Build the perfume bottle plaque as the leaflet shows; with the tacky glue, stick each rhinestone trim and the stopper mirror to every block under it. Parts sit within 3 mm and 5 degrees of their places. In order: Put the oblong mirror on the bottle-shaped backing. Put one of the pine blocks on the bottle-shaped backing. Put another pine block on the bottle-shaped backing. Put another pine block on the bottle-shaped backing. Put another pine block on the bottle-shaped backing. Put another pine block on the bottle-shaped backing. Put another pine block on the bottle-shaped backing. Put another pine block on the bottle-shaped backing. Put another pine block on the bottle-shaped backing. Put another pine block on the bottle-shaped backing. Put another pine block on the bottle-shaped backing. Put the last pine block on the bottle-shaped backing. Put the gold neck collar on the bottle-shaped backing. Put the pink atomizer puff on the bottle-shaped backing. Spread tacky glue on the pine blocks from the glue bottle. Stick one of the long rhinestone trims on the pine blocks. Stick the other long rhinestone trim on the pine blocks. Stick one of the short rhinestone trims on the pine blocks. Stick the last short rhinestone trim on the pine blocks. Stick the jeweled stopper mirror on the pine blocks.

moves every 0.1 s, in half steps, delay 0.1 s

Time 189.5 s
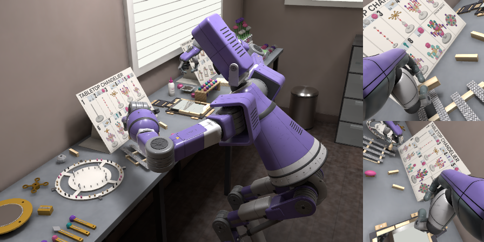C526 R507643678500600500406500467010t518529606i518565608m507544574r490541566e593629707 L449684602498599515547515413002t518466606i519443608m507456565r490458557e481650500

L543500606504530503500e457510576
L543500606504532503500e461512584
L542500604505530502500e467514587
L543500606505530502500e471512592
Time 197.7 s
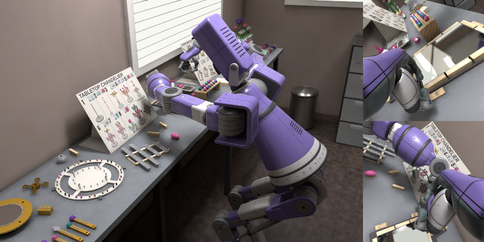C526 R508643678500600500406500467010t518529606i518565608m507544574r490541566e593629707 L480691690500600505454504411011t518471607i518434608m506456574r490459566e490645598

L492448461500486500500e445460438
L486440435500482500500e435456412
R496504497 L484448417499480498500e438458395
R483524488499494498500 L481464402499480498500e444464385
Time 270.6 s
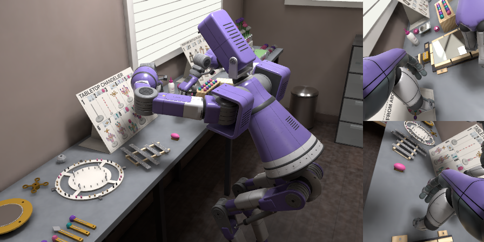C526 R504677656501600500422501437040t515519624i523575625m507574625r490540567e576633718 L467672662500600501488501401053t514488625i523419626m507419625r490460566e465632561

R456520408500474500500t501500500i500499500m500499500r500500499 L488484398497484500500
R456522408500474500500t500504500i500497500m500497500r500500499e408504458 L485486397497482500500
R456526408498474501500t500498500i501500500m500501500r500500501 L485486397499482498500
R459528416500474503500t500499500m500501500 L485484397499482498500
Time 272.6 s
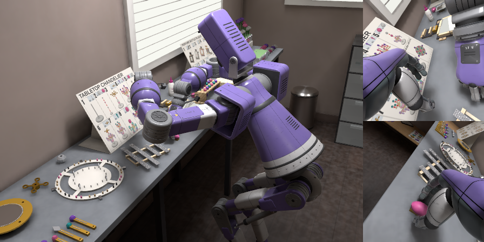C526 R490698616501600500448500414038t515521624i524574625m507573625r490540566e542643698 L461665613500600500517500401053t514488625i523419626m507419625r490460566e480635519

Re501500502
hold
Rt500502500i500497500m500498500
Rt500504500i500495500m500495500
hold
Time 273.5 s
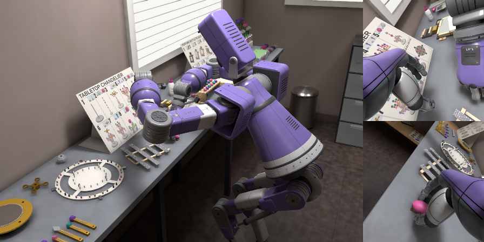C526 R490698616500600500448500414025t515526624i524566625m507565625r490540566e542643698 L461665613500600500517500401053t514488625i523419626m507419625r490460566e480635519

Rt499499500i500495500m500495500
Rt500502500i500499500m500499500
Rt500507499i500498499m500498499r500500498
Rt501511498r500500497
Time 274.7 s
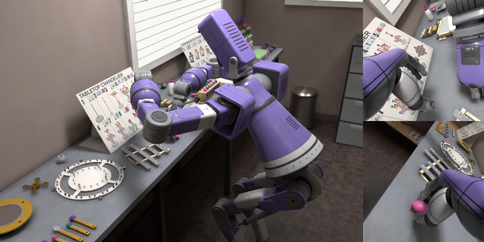C526 R490697616500600500448500414021t516527624i524563626m506563625r490540558e543642699 L461665613500600500517500401053t514488625i523419626m507419625r490460566e480635519

R499446526500514503500
R501446556501526504500r500501499e543458536
R502454585501536504500
R501476600501540504500
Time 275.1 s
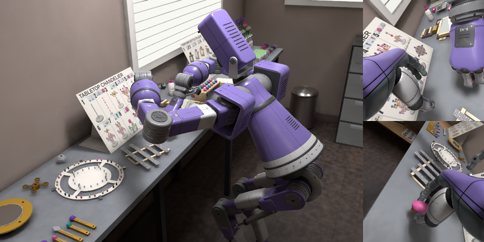C526 R490685628497600501434498425021t515527624i524563626m506563625r490542556e551634706 L461665613500600500517500401053t514488625i523419626m507419625r490460566e480635519

R500492606501538504500r499501499
R499500609501538504500
R502502609502538506500e573498536
R501502610502538506500
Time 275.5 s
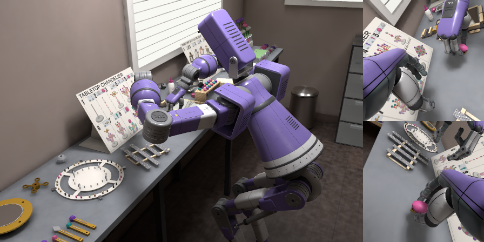C526 R490684649494600502417496445021t515527624i524563626m506563625r489543556e568634715 L461665613500600500517500401053t514488625i523419626m507419625r490460566e480635519

R499498609500538507500
R499500609501540504500
R501500610501540504500
R499500609502538506500e550502511
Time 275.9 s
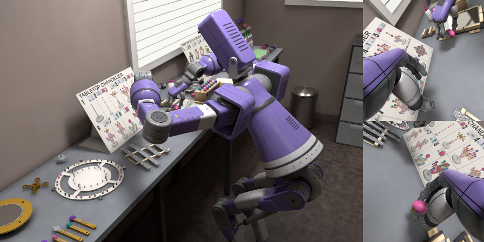C526 R490684675490599504404492475020t515527624i524563626m506563625r489543555e581636720 L461665613500600500517500401053t514488625i523419626m507419625r490460566e480635519

R500500613502540506500e549500509
R501500610502540506500
R501500608502538506500
R501500610502538506500
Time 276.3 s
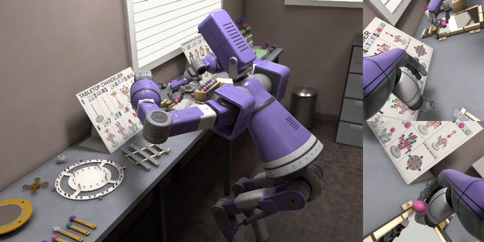C526 R490684700488599508401487504020t515527624i524563626m506563625r489543555e590637722 L461665613500600500517500401053t514488625i523419626m507419625r490460566e480636519

R499500609502538506500
R499502609502540506500e513502501
R500508606501540504500e503502500
R499522587501532504500e503510500
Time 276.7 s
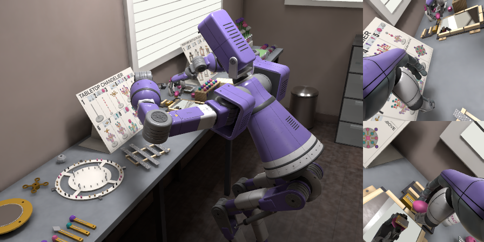C526 R490684724487598512407483532020t515527624i524563626m506563625r489543555e593639722 L461665613500600500517500401053t514488625i523419626m507419625r490460566e480635519

R499532564501524504500
R500522534502514503500
hold
hold
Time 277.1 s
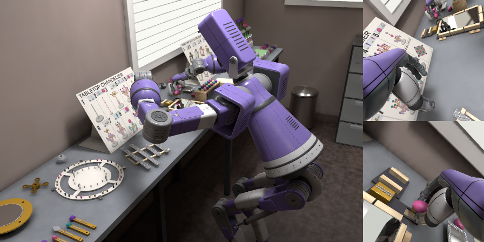C526 R490689733486598514412481543020t515527624i524563626m506563625r489543555e593641722 L461665613500600500517500401053t514488625i523419626m507419625r490460566e480635519

R499500498
hold
R499506498504500499500
R498510497507500500500
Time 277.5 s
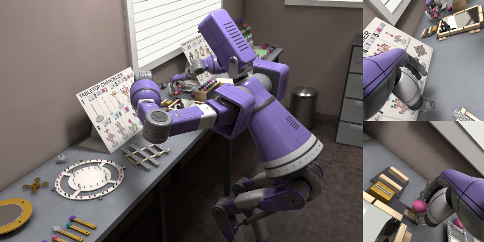C526 R489689733486598515412481543020t515527624i524563626m506563625r489543555e593641722 L461665613500600500517500401053t514488625i523419626m507419625r490460566e480635519

R497512495508500501500
R497512495508500501500
R498514497508500501500
R499514498507500503500
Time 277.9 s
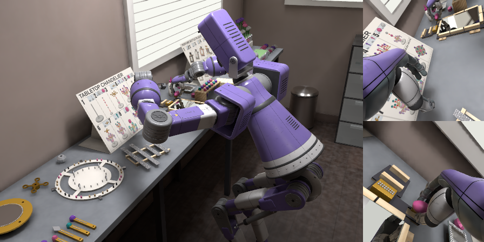C526 R489692732486597522412478541020t515527624i524563626m506563625r489543555e592643722 L461665613500600500517500401053t514488625i523419626m507419625r490460566e480635519

R498514501
R497512502
R498510501
R500508500
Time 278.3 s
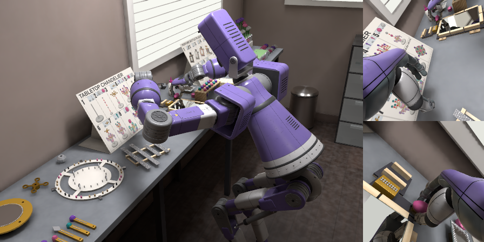C526 R488695732485596523412476541020t515527624i524563626m506563625r489543555e591644722 L461665613500600500517500401053t514488625i523419626m507419625r490460566e480635519

hold
R499502498
R498502497
R499502496
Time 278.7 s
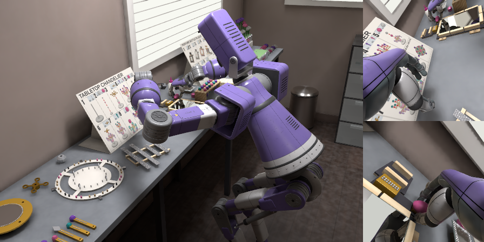C526 R488696732485596523412476541020t515527624i524563626m506563625r489543555e591645722 L461665613500600500517500401053t514488625i523419626m507419625r490460566e480635519

R500502497492500503500
R503502500487500507500
R505502504484498509500
R505502504483500507500
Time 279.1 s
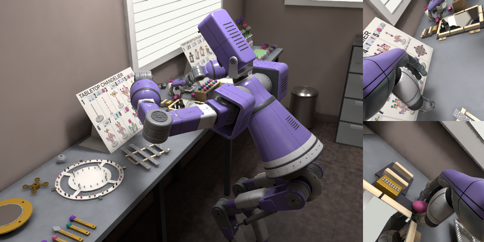C526 R488696732482597517413476542020t514527624i524563626m506563625r489543555e594645722 L461665613500600500517500401053t514488625i523419626m507419625r490460566e480635519

R501502502486500498500t502509498i499495498m501496499
R498502501491500487500
R494502502490500480500e472478498
R494502502490500480500
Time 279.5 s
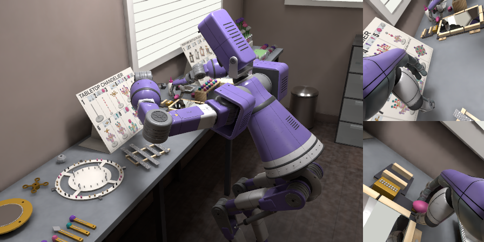C526 R489696732486599508412484545020t515528624i523563625m507563625r489543555e591643722 L461665613500600500517500401053t514488625i523419626m507419625r490460566e480635519

R496500501493500487500
hold
hold
Rt501507499i499496499m500497499
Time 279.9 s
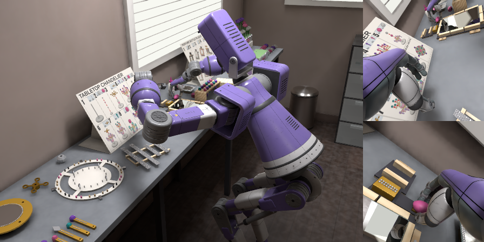C526 R488697732493600504411492545020t515528624i523563625m507563625r489543555e588642721 L461665613500600500517500401053t514488625i523419626m507419625r490460566e480635519

Rt500502500i500499500m500499500
Rt500499500i500501500m500501500
Rt500499500i500501500
Rt500498500i500502500m500502500
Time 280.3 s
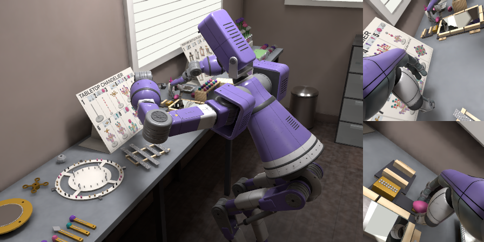C526 R488697732493600504411492545023t515526625i523564625m507564626r489543555e588642721 L461665613500600500517500401053t514488625i523419626m507419625r490460566e480635519

Rt500498500i500503500m500503500
Rt500495500i500506500m500507500r500499502
Rt500497500r500499505
Ri500504500r501498507
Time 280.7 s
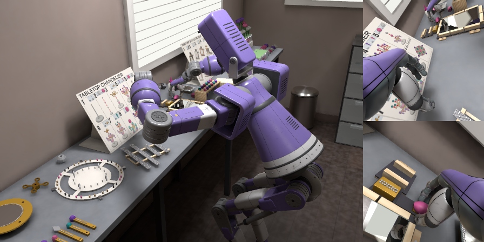C526 R488697732493600504411492545031t515523625i523568625m507569626r489542557e588642721 L461665613500600500517500401053t514488625i523419626m507419625r490460566e480635519

Rr501498506
R500498500r500499505
R500490500
R500480500r500500502
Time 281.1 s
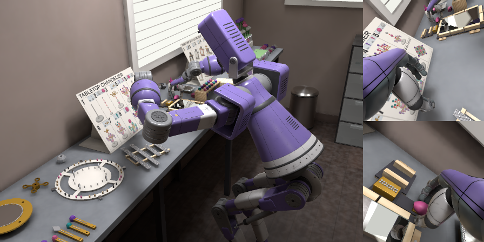C526 R488696732493600504411492545034t515522625i523571625m507572626r490540564e588642721 L461665613500600500517500401053t514488625i523419626m507419625r490460566e480635519

R504474502499500498500m499500500
R511474505498500497500
R519476509494500492500r500500501
R525478511493500487500
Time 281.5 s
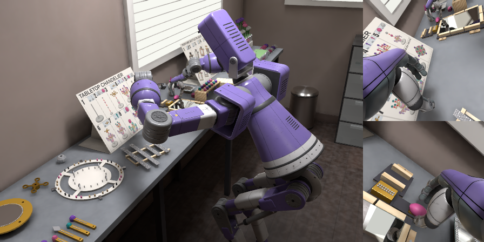C526 R490690733496600502411496545035t515522625i523571625m506572626r490540566e589640722 L461665613500600500517500401053t514488625i523419626m507419625r490460566e480635519

R519486509
R507496503
hold
hold
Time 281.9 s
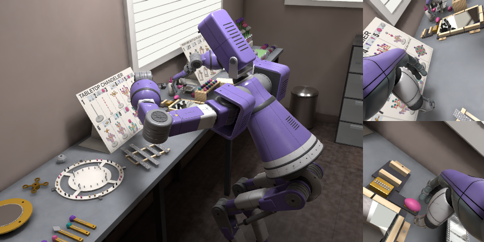C526 R493689734500600500411500545035t515522625i523571625m506572626r490540566e590638722 L461665613500600500517500401053t514488625i523419626m507419625r490460566e480635519

R513478491500490500500
R526452479500482500500
R541436468500476500500
R550434459499470498500e552476500
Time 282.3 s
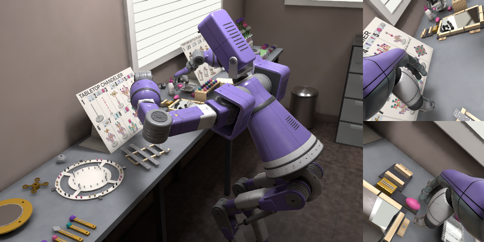C526 R500678729500600501405500532035t515522625i523571625m506572626r490540566e596636722 L461665613500600500517500401053t514488625i523419626m507419625r490460566e480635519

R558436454499468498500
R563440450499468498500
R564444449498468501500
R566442448498468501500
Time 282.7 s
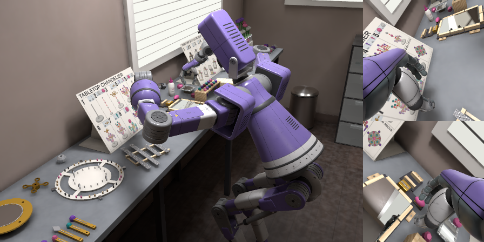C526 R513665718499600501400499508035t515522625i523571625m506572626r490540566e609633721 L461665613500600500517500401053t514488625i523419626m507419625r490460566e480635519

R564444449499468498500
R563446450498470497500
R555452456498474497500
R544462466499478498500
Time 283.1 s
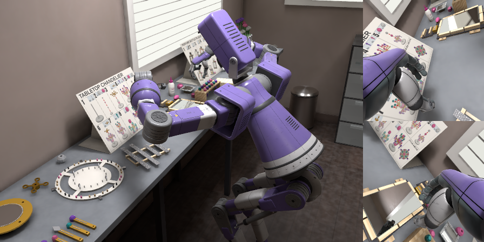C526 R525655709500600500401500489035t515522625i523571625m506572626r490540566e618633719 L461665613500600500517500401053t514488625i523419626m507419625r490460566e480635519

R525478480499488498500
Re503492498
hold
hold
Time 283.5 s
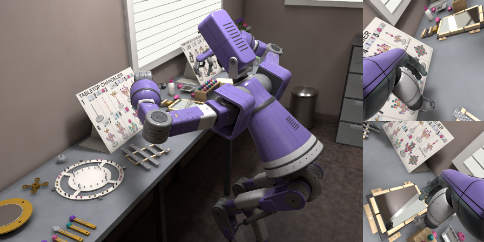C526 R528652706500600500401500484035t515522625i523571625m506572626r490540566e620632718 L461665613500600500517500401053t514488625i523419626m507419625r490460566e480635519

hold
hold
B500498500
B500495501
B501492501
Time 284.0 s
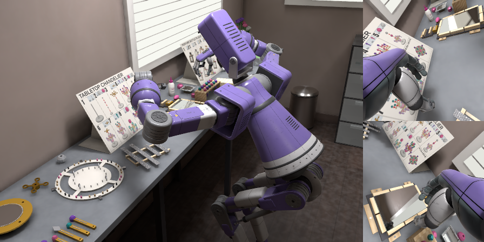C526 R528652707500600500401500484035t515522625i523571625m506572626r490540566e620632719 L462665614500600500517500401053t514488625i523419626m507419625r490460566e480635520

B501490501
B501489502
B501487502
B501485502
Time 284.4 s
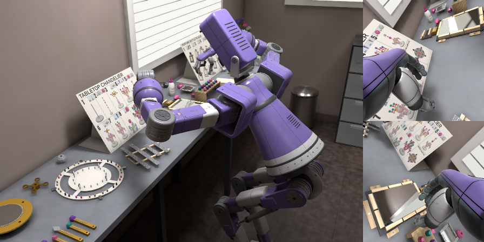C526 R530652711500600500401500484035t515522625i523571625m506572626r490540566e622632724 L464665617500600500517500401053t514488625i523419626m507419625r490460566e483635523

B501483502
B501481502
B502479503
B502477503
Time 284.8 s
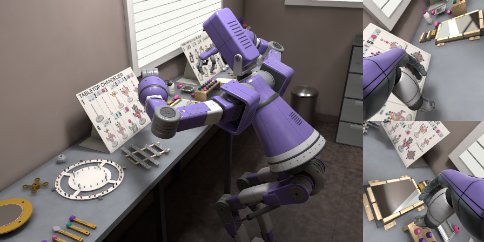C526 R534652717500600500401500483035t515522625i523571625m506572626r490540566e625632731 L468665623500600500518500402053t514488625i523419626m507419625r490460566e488635530

B502476503
B502475503
B502473504
B502471504
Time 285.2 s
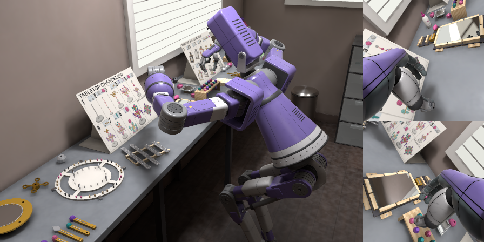C526 R538652726500600500402500482035t515522625i523571625m506572626r490540566e629632741 L473665631500600500519500402053t514488625i523419626m507419625r490460566e494635538

B502469504
B502468504
B502467504
B503466504
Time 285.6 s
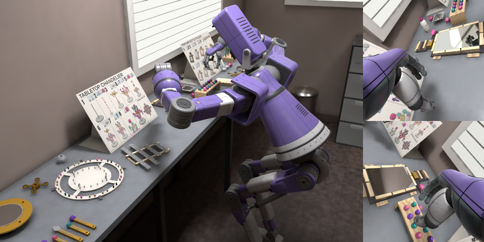C526 R544652739500600500402500481035t515522625i523571625m506572626r490540566e635632753 L481665643500600500520500402053t514488625i523419626m507419625r490460566e502635549

B503464505
B503464505
B503463505
B503461505
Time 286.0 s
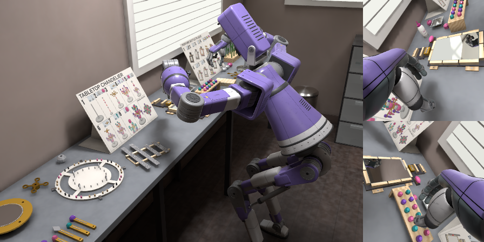C526 R549652750500600500402500479035t515522625i523571625m506572626r490540566e640632767 L487665654500600500522500402053t514488625i523419626m507419625r490460566e511635561

B503461505
B503461505
B503461505
B503460505
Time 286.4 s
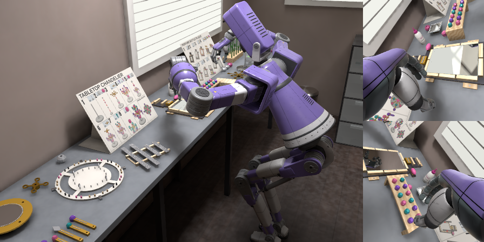C526 R557652766500600500403500478035t515522625i523571625m506572626r490540566e647632783 L496665669500600500523500403053t514488625i523419626m507419625r490460566e520635575

B503460505
B503459505
B503459505
B503459505
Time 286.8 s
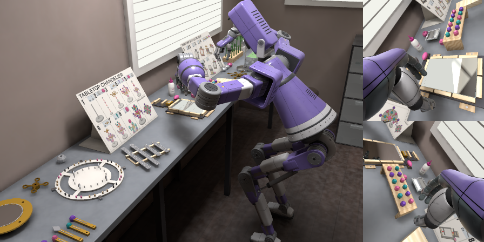C526 R562652779500600500403500476035t515522625i523571625m506572626r490540566e653632799 L503665681500600500525500403053t514488625i523419626m507419625r490460566e530635589

B503460505
B503460505
B503460506
B503460506
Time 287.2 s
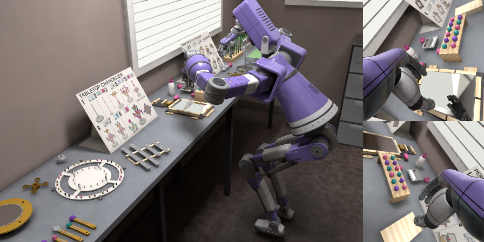C526 R568652794500600500403500475035t515522625i523571625m506572626r490540566e658632815 L511665694500600500526500403053t514488625i523419626m507419625r490460566e539635603

B503462505
B503463504
B503463505
B503464505
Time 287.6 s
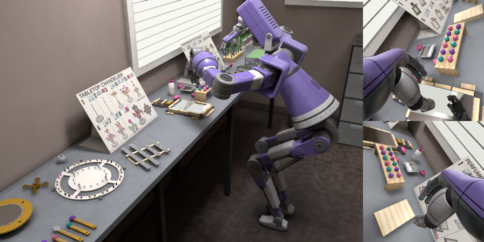C526 R574652808500600500404500473035t515522625i523571625m506572626r490540566e664632830 L518665708500600500528500404053t514488625i523419626m507419625r490460566e547635616

B502465504
B502466504
B502467504
B503468504
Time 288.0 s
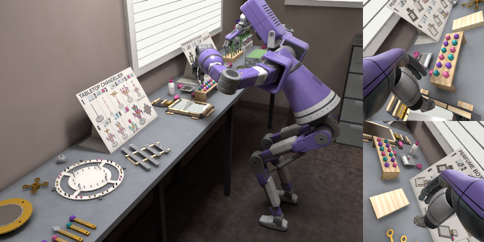C526 R579652820500600500404500472035t515522625i523571625m506572626r490540566e668632844 L524665720500600500529500404053t514488625i523419626m507419625r490460566e555635629

B503470504
B502471504
B502473504
B502474503
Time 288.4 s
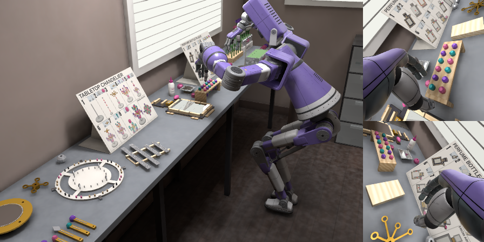C526 R583652831500600500404500471035t515522625i523571625m506572626r490540566e672632856 L529665730500600500530500405053t514488625i523419626m507419625r490460566e561635639

B502476503
B501477503
B501479503
B501481502
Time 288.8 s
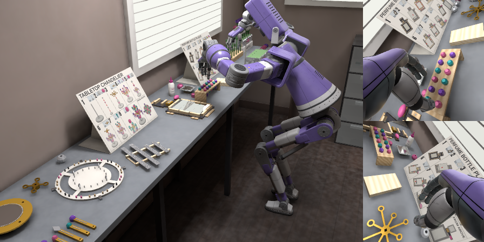C526 R586652840500600500405500470035t515522625i523571625m506572626r490540566e675632865 L534665738500600500531500405053t514488625i523419626m507419625r490460566e566635648

B502484502
B502486502
B501487502
B500488502
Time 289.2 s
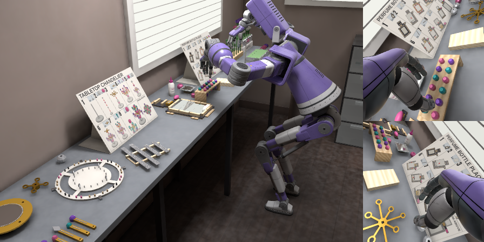C526 R588653845500600500405500469035t515522625i523571625m506572626r490540566e676632871 L536665743500600500531500405053t514488625i523419626m507419625r490460566e569635653

B500491501
B501493501
B501495500
hold
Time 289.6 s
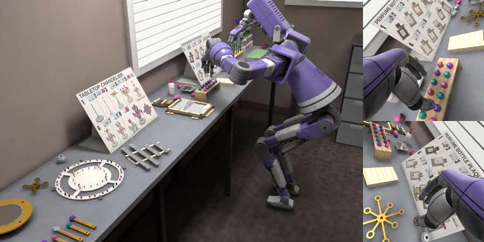C526 R589653848500600500405500469035t515522625i523571625m506572626r490540566e677632875 L537665746500600500532500405053t514488625i523419626m507419625r490460566e570635656

hold
hold
hold
hold
